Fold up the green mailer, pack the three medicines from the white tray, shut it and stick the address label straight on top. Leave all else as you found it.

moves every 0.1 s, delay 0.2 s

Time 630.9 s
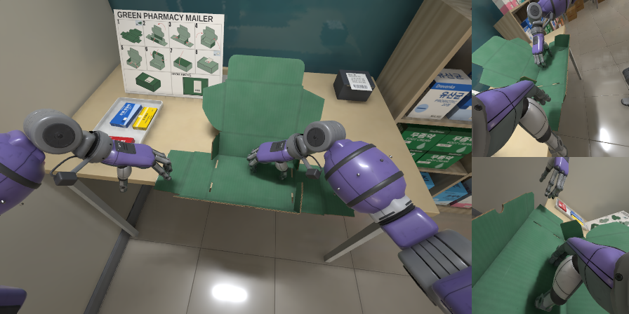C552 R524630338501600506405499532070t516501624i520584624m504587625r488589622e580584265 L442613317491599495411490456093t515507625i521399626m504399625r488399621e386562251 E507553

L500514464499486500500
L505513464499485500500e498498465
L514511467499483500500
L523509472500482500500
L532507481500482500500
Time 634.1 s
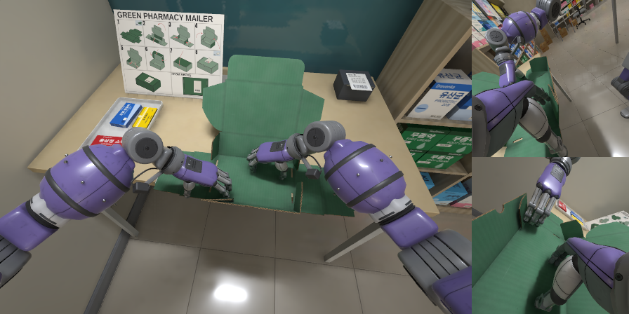C552 R523630337501600506405499532070t516501624i520584624m504588625r488589622e579584264 L480625317504600501400504497094t515507625i521398625m504399625r488399621e406580265 E507553

Li500501501
L499498502499499500500
L495488504499496500500
L492476508500492500500i500501500
L492471512500492500500
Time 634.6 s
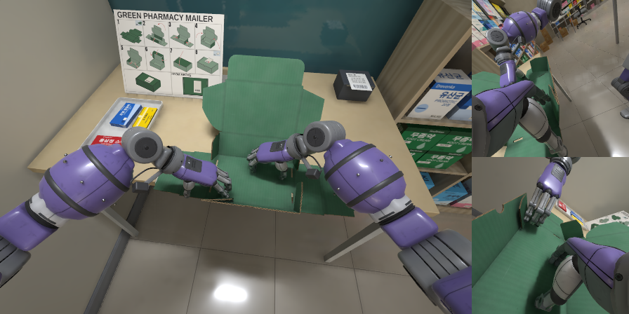C552 R523630337501600506405499532070t516501624i520584625m504588625r488589622e579584264 L480625317504600500400504497094t515507625i521398626m504399625r488399621e406580265 E507553

L495470515500494500500e499494509
L497470516500496500500
L494471516500497500500
L476485512500500499500
L457499509500504497500
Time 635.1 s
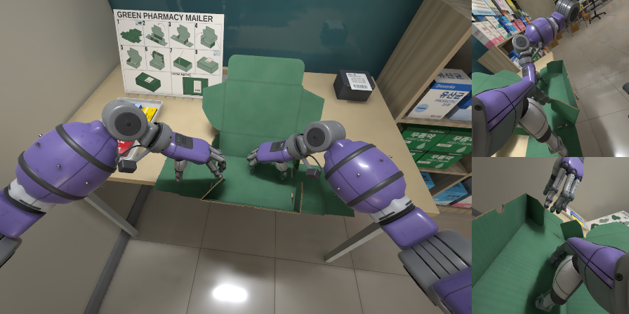C552 R523630337501600506405499532070t516501624i520584624m504588625r488589622e579584264 L477609323504600501401504485091t515507625i521403627m504399625r488399621e404576267 E507553

L446508507499506496500
L445509507500506495500
L446509506500506496500
L450508506500506497500
L468505504500504498500
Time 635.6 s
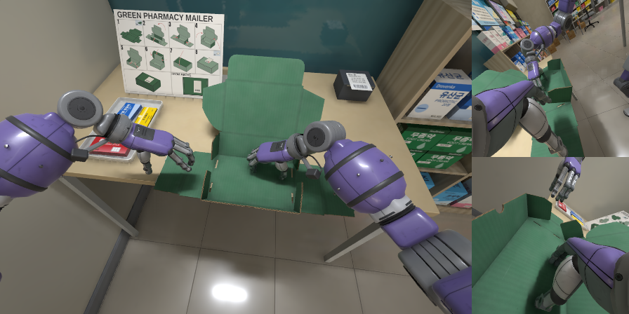C552 R523630337501600506405499532070t516501624i520584625m504588625r488589622e579584264 L454608327510599501401510492091t515507625i521403627m504399625r488399621e395569263 E507553

hold
L499502501
hold
hold
Lt500501500i499495499m500507500r500501500
Lt500502499i497493498m500525494r500520500
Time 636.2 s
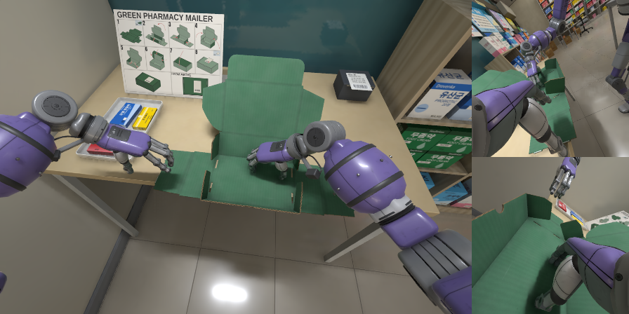C552 R523630337501600506405499532070t516501624i520584624m504587625r488589622e579584264 L443610327513599501401513497091t515507625i521403627m504399625r488399621e392567261 E507553

Lt500504499i496493498m501547475r501550483
Li496495498m502547455r502556458
Lm502528462r502534451
Lt500502499r502511468
Lm501502493
